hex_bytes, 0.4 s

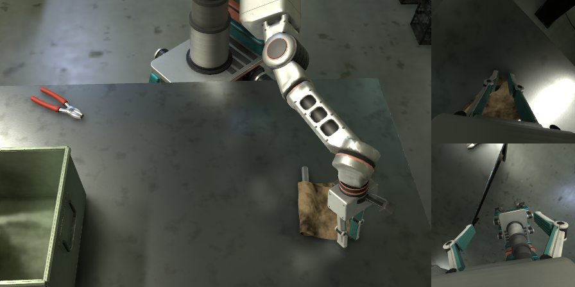R -239 805 1152, 0 100 0, -68 0 73, 144. L 354 1061 500, 15 97 -21, -83 0 -55, 27. Camera 1083, 2 81 59, 100 -2 0

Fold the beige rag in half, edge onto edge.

8008008008008008000027A87D560F7E67C98ABD05
